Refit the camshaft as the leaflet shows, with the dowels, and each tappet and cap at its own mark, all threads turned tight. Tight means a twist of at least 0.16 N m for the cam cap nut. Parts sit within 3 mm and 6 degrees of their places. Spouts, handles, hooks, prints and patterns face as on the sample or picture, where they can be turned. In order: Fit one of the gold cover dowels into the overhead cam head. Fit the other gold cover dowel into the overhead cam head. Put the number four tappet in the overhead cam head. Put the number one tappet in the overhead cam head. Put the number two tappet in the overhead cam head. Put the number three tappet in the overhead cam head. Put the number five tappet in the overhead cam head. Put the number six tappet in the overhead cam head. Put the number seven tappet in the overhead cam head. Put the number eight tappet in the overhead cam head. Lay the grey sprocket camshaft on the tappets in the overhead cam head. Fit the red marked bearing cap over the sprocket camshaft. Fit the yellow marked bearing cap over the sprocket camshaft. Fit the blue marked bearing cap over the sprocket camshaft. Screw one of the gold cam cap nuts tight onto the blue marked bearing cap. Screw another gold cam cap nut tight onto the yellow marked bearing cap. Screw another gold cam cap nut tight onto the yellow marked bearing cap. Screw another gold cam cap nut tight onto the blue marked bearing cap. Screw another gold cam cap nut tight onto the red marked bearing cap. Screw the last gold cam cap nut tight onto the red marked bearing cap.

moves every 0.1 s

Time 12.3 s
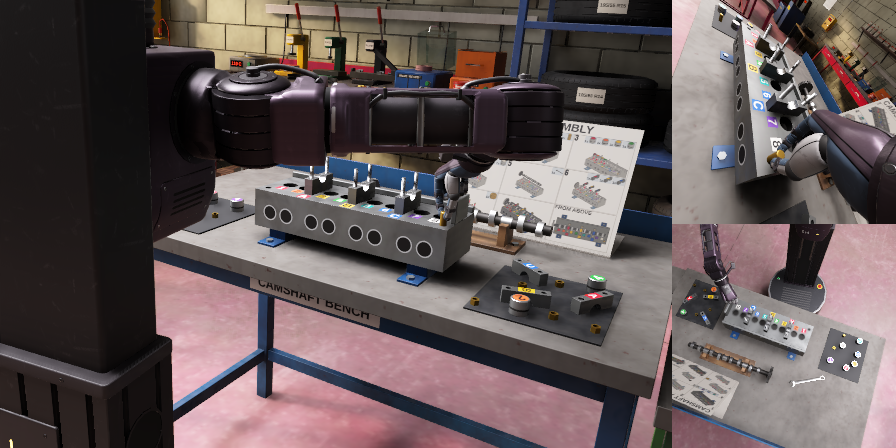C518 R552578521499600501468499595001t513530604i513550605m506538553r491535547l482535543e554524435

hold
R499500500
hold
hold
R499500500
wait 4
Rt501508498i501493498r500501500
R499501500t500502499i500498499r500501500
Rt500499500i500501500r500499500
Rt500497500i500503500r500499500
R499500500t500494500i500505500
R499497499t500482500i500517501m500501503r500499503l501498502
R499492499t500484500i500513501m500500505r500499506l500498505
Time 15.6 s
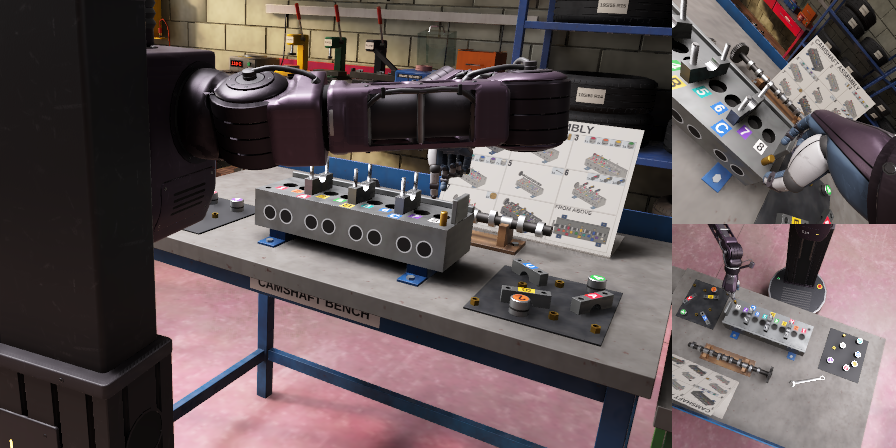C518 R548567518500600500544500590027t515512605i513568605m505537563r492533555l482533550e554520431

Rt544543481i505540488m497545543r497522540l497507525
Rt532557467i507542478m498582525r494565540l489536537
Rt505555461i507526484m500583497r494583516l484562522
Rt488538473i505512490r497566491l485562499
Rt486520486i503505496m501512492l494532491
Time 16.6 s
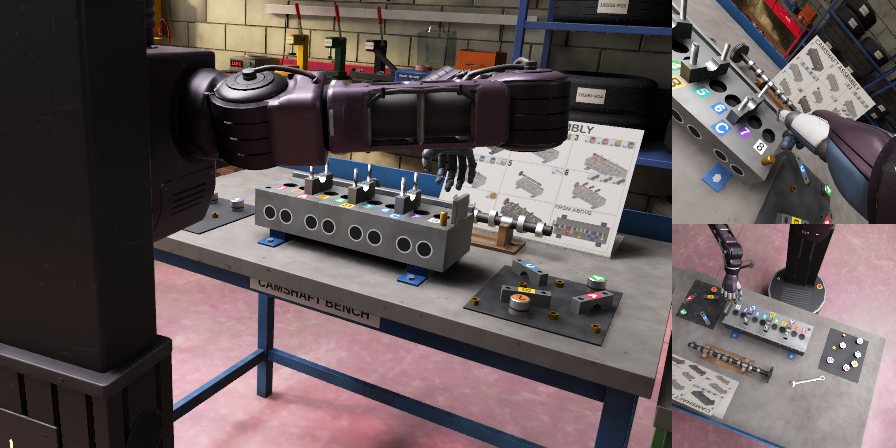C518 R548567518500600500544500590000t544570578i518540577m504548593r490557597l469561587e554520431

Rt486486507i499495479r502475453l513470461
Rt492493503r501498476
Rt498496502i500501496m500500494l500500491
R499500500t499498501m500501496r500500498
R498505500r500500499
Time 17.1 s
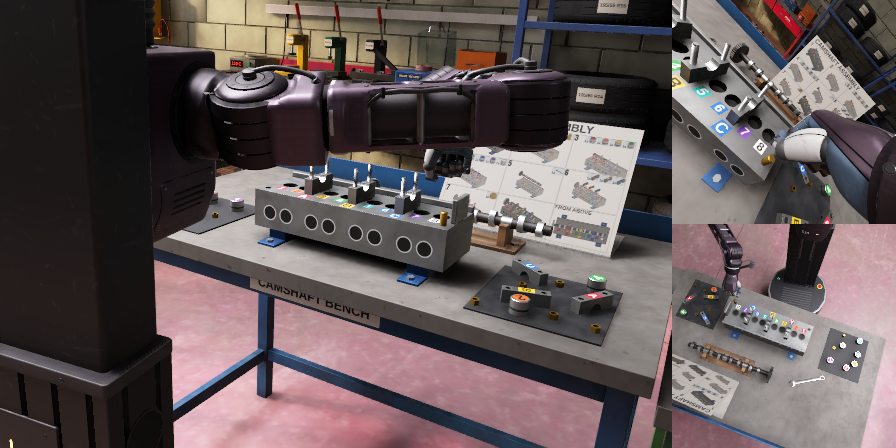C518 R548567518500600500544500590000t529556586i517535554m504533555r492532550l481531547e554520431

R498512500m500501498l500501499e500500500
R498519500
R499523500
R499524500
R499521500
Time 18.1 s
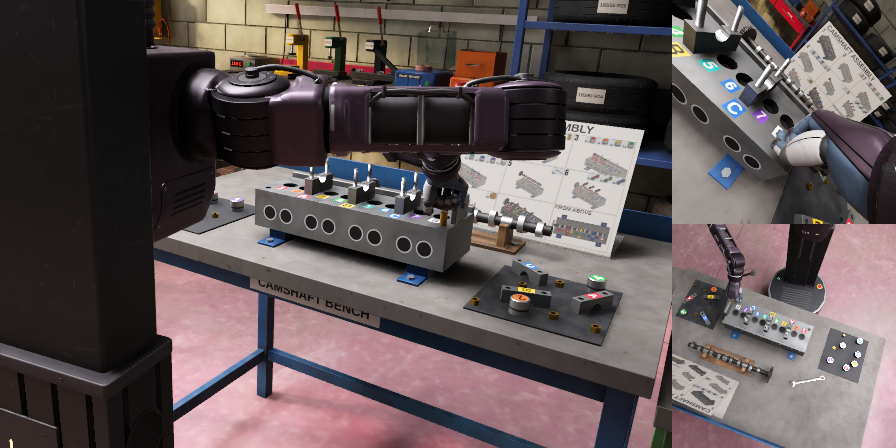C518 R548582518500600500544500590000t529555586i517535554m504534553r492532549l481532546e554524433

R499506500
R499508499499500500500
R499510498
Rm501500501
hold
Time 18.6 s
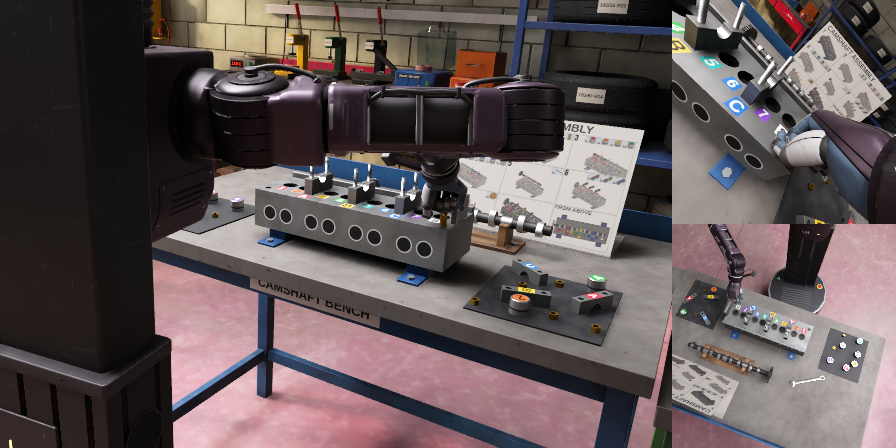C518 R548583518501600501544499590000t529555586i517535554m504534553r492532549l481532546e554524433

hold
R500509499m500500501
R501511499
R501514498
R501516498
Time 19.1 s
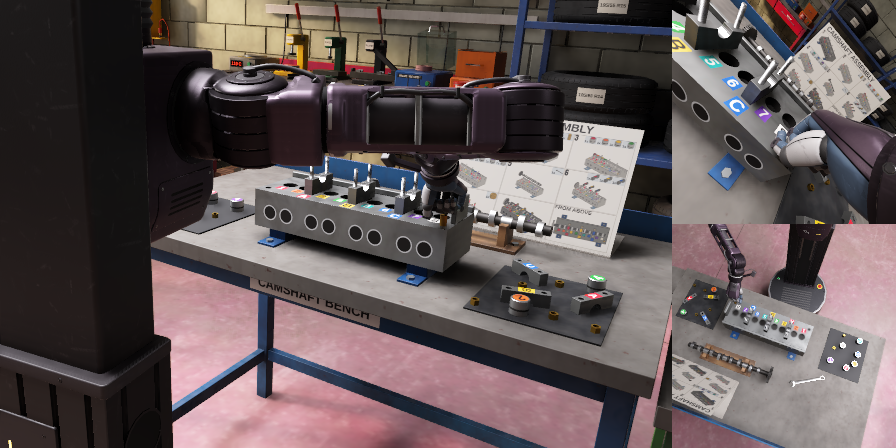C518 R548584518501600502543498590000t529555586i517535554m505533553r492532549l481532546e554524433

R501517498
R501519497m500501501
R502520497
R502520497
R502520497m500502501
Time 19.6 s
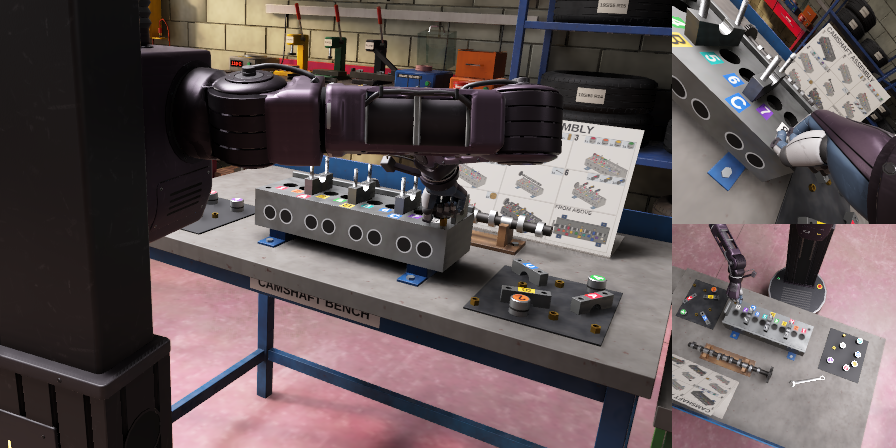C518 R548585518502600503543496590000t529555586i517535554m505533553r492532549l481532546e554525433

hold
Rm500502502
hold
hold
R501513497
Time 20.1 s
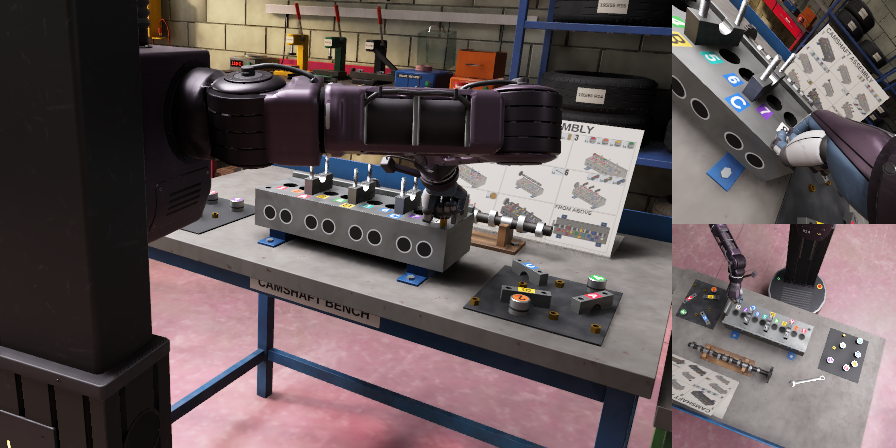C518 R548585518503600503543496590000t529555586i517535554m505534553r492532549l481532546e554525433

R501506497
R502497498m499501502
R502487498e499492498
R500478499
R497473500m500499499
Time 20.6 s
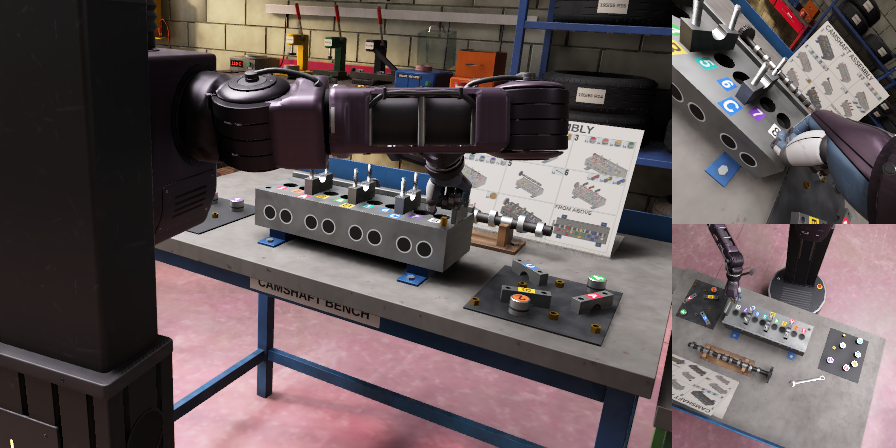C518 R549580517500600500544500590000t529555586i517535554m504535555r492532549l481532546e554523431

R497470500
R498468500
R499472500
R499479500
R499488500
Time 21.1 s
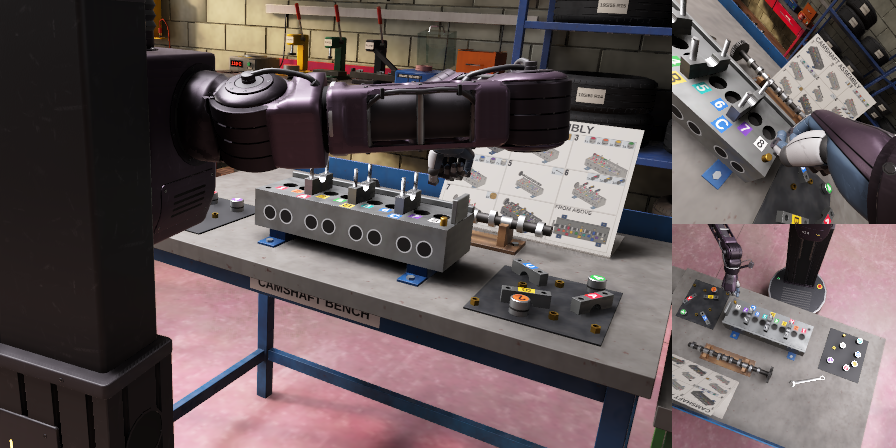C518 R549568517500600500544500590000t529555586i517535554m504534554r492532549l481532546e554520430

hold
Rm501500500
hold
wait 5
R499495500
R499490500
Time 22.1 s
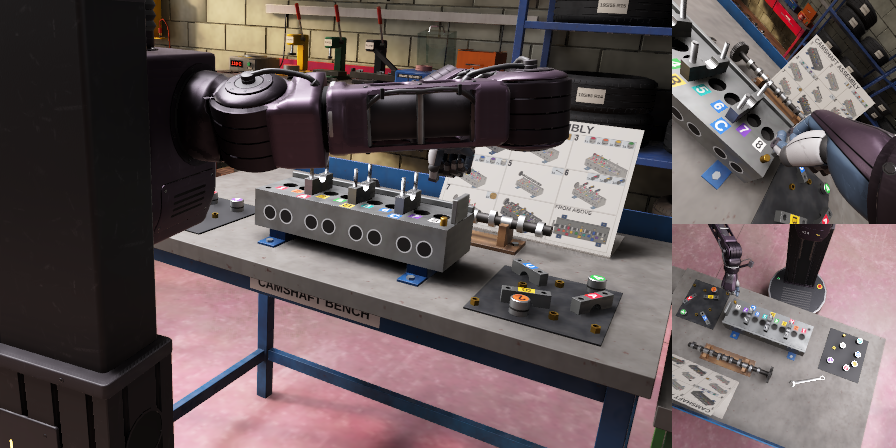C518 R549566517500600500544500590000t529555586i517535554m505534554r492532549l481532546e554520430

R499487500
R499488500
hold
R499497500
hold
hold
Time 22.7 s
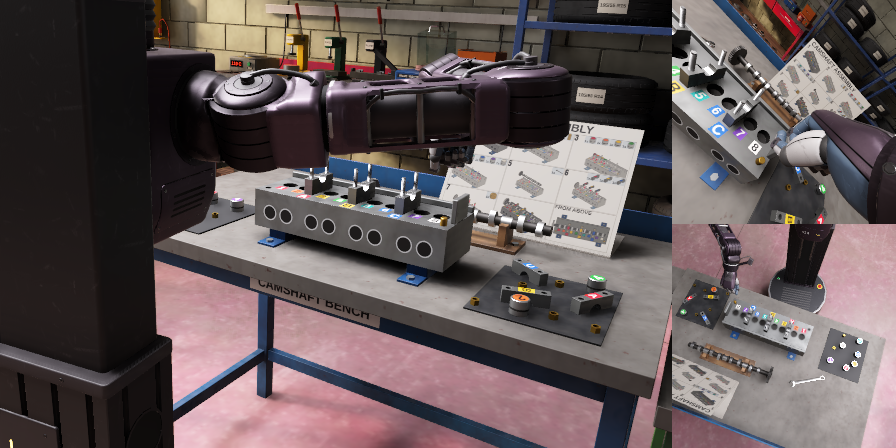C518 R549562517500600500544500590000t529555586i517535554m505534554r492532549l481532546e554519430

hold
B503503500
B511510500
R498500502 B523520500
B534530500
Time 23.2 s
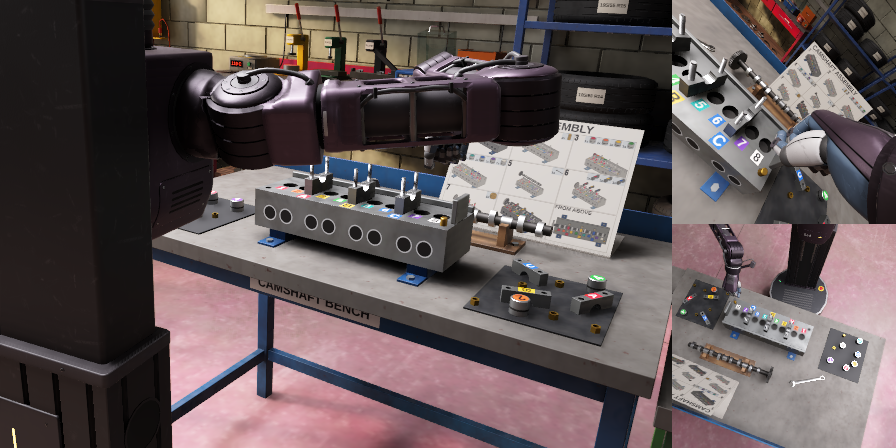C518 R546562524500600501544500590000t529555586i517535554m505534554r492532549l481532546e552518436

B541536500
B543538500
B540535500
B533529500
B523520500
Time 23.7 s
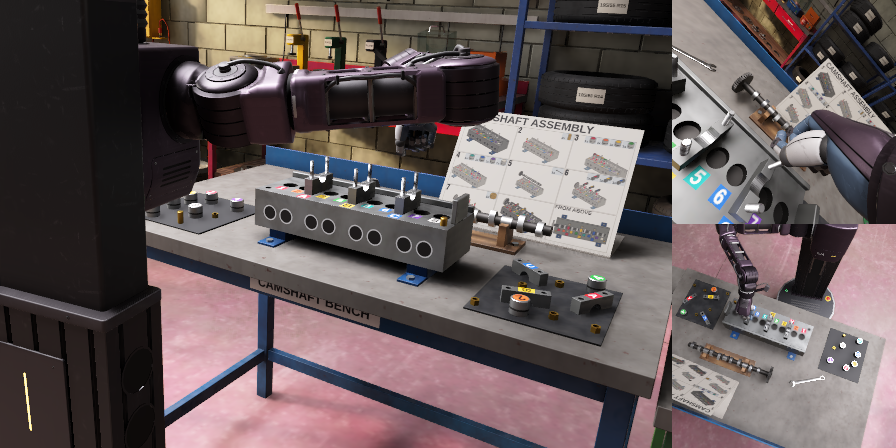C518 R537562552500600500544500590000t529555586i517535554m505534554r492532549l481532546e542519462

B511510500
hold
hold
hold
hold
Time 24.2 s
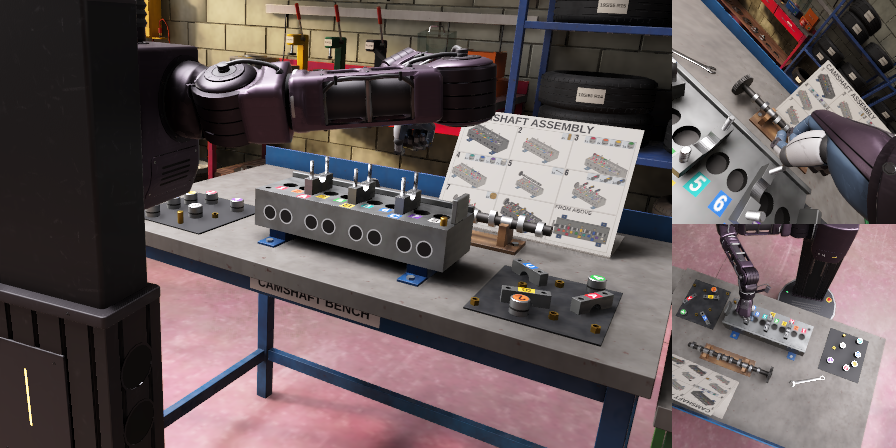C518 R537562552500600500544500590000t529555586i517535554m505534554r492532549l481532546e541519465

hold
hold
hold
hold
Rt499497503i500496507
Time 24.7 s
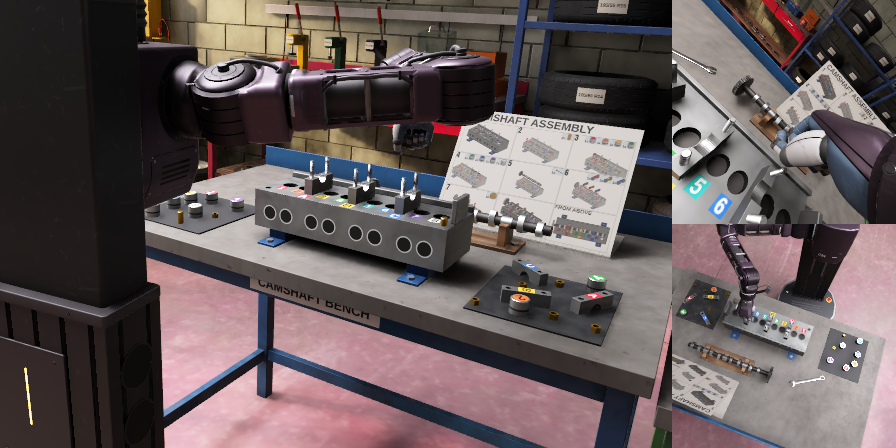C518 R536562553500600500544500590000t529555586i517535554m505534554r492532549l481532546e541519465

Rt499482514i500498529m500500502r500500501
Rt492459520i499519548m500501504r500501503l501500501
Rt487445514i497547545m500500505r500501504l501500502
Rt485451504i497555524m500502506r500501504l501501503
Rt489469498i496537504l500501503
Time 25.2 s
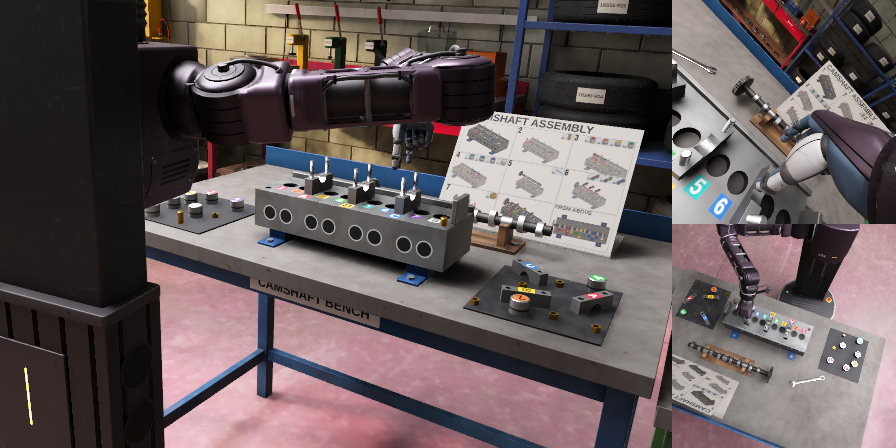C518 R536562553500600500544500590037t519503606i515571607m505534559r492533553l482532548e541519465

Ri498518497m500502503
Rr500501501
hold
R499499500t500505501i500497501r500501501
R498492500t500516501i500489501
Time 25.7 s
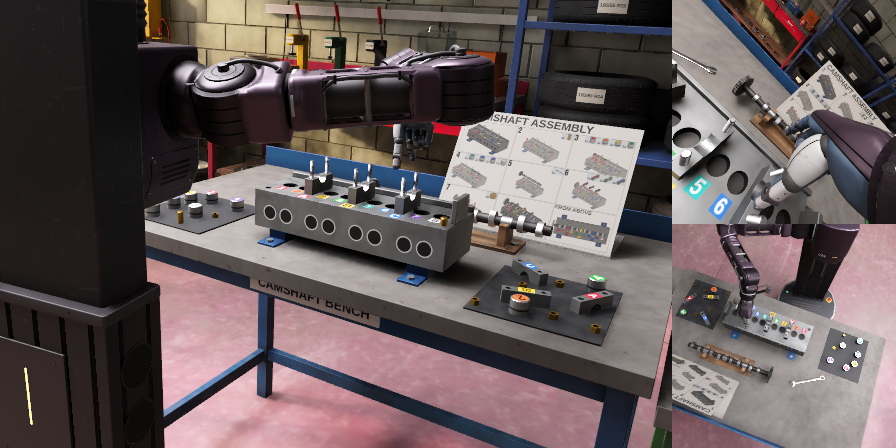C518 R536562553500600500544500590057t513492604i513587604m505536562r492534555l482533550e541519465

R496484501500499500500i500489501
R484480504500497500500t499512500i499487500
R469482507500495500500t499511500i499488500
R452491511500492500500t500507500i500487500
R440500515500488500500t500506500i500493500
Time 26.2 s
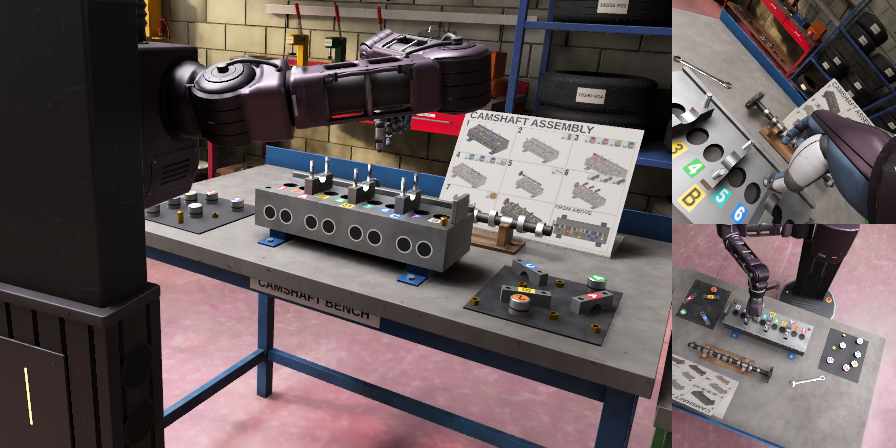C518 R523555556500600500536500593027t512511605i513567605m505536562r492534555l482533550e541515470

R434509516500485500500t500503500i500495500e494488534
R432514516500484500500t500502500i500497500
R432517516500484500500t500503500
R432519516500483501500t500502500i500497500
R433519516500484501500t501507499i501492499m500500499r500500499l501500499e482498549
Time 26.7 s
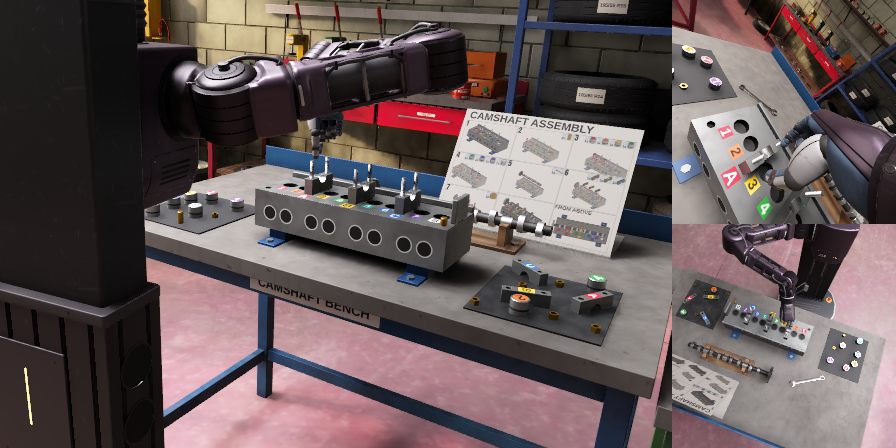C518 R490563565500600500509500600022t512515605i513562605m505536562r492534555l482533550e536511491

R433519516500484500500t500502500i500498500m501500500r500500501l501500500
R432520516500484500500i500501500
R433519516500484501500t500498500m500500501r500500501
R434519515500484501500e465508548
R433519515501484501500t500499500e461509546
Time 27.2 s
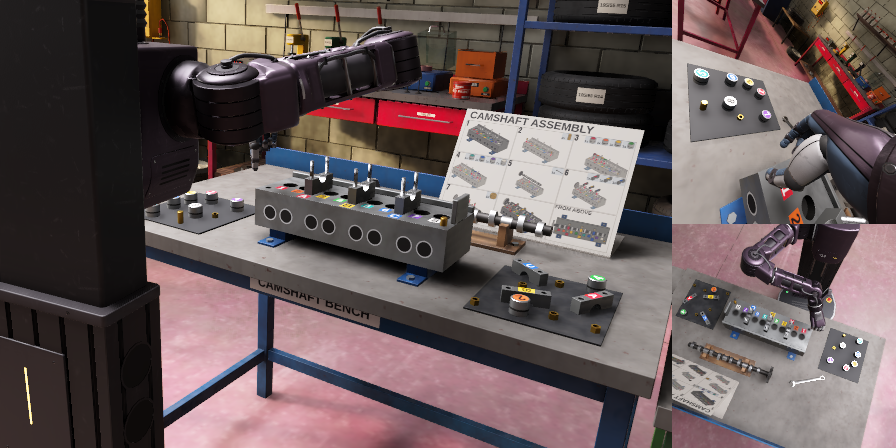C518 R457572573500600499482501598020t513516604i513562605m505536562r492534556l482533550e522513517

R433521515501484500500e456512544
R433522516501484500500e455517540
R437525516501484500500e456520534
R440529514501485501500e455523529
R451533511500488500500
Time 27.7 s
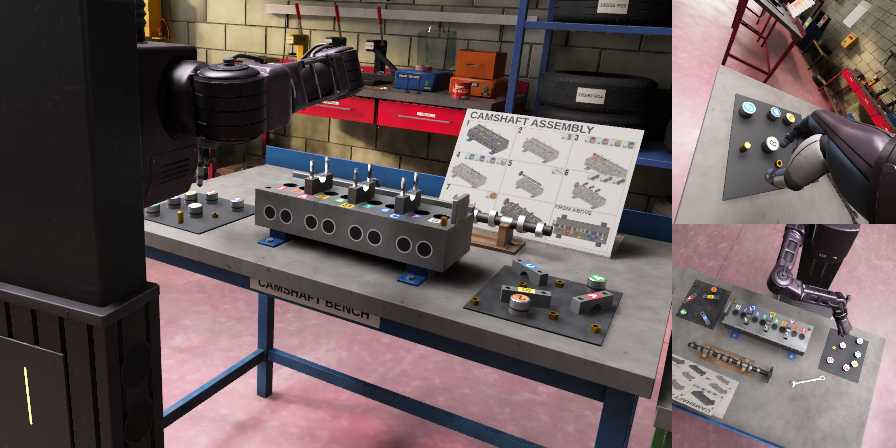C518 R426585580500600500457500590021t513516604i513562605m505536562r492534556l482533550e500521536

R464533509500492500500
R480530505501496500500
R492524502
R499515500
R500506500500500500500
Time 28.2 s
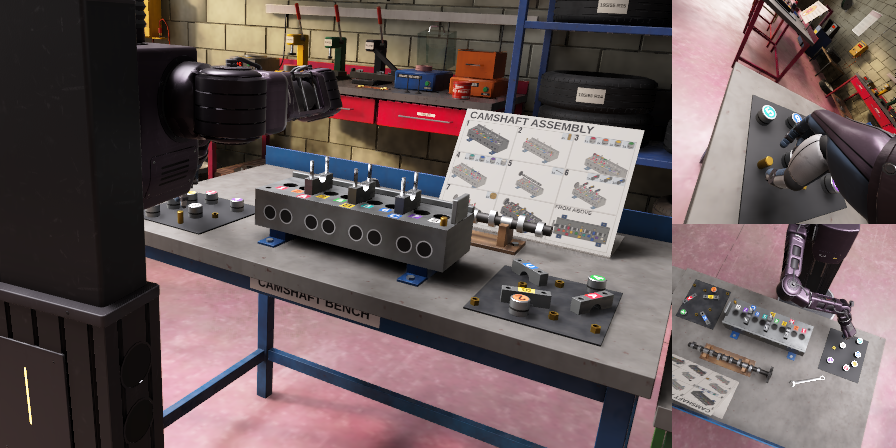C518 R419597582500600500452500588021t513516604i513562605m505536562r492534556l482533550e491531540

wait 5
R500499499
hold
hold
hold
R499506499t500505500i500495500
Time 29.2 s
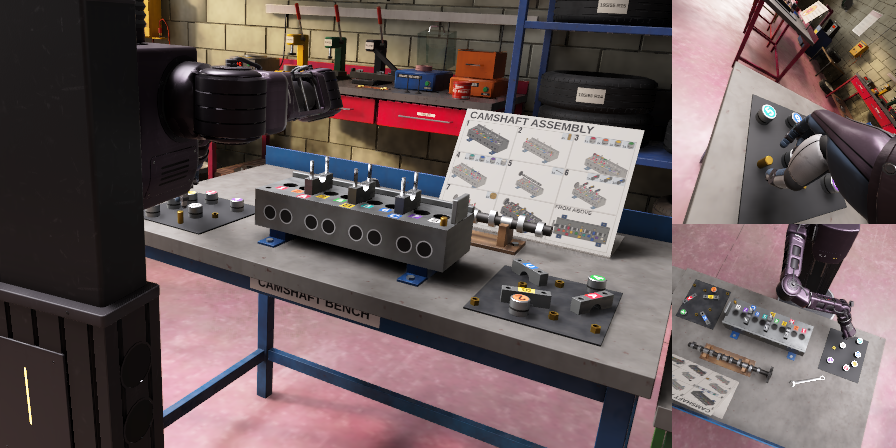C518 R419597582500600500452500588020t513516604i513562605m505536562r492534556l482533550e491531540

R499513499
R499516499t500505500
R499513500t500504500i500495500
R499509500t500504500i500495500
R499506499t500504500i500495500
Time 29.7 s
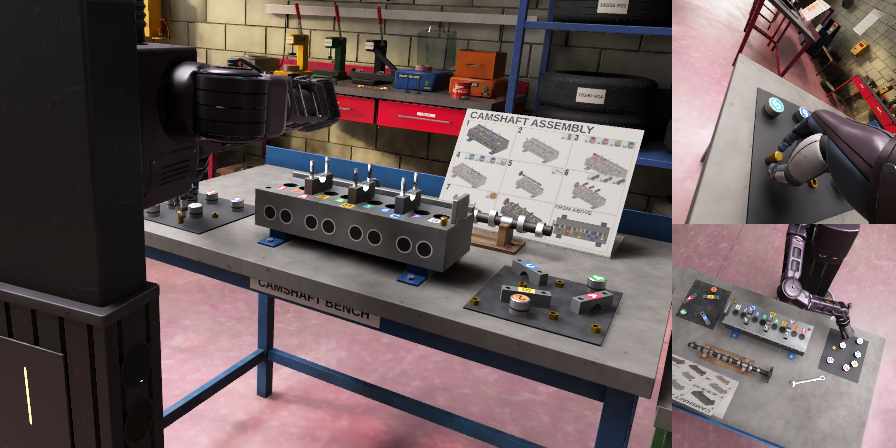C518 R419603582500600500452500588010t513523605i513554605m505536562r492534556l482533550e490536540

Rt500504500i500495500
Rt500504500i500495500
Rt500504500i501495500
Rt500504500i501495500
Rt500502499i500498499
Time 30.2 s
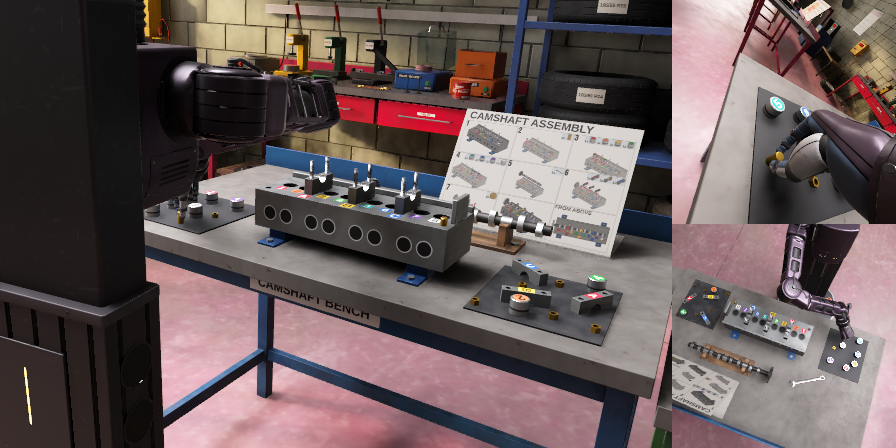C518 R419603582500600500452500588003t513527605i514549606m505536562r492534556l482533550e490537540

Rt500506498i500494498m500500499r500500499l500500499
Rt501510497i502489496m500500497r500500497l500500498
R500498500t501512496i502488495
R500494500t501512496m500500497l501500498
R502487499t501513496m500500497r500500498l501500498
